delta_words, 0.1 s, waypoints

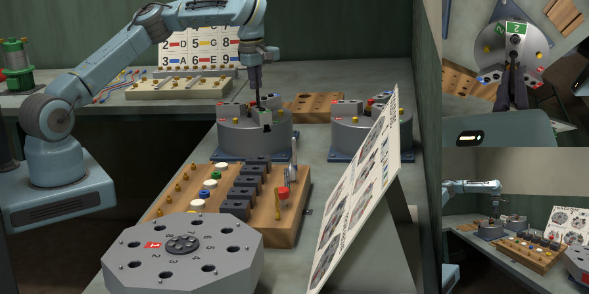R 50 430 1630, 1 100 -1, -82 0 -57, 7. Base. Camera 622, -3 35 94, 100 9 0

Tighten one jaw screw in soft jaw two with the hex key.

R up 3 near 2 ccw 27 close 7 B500500500
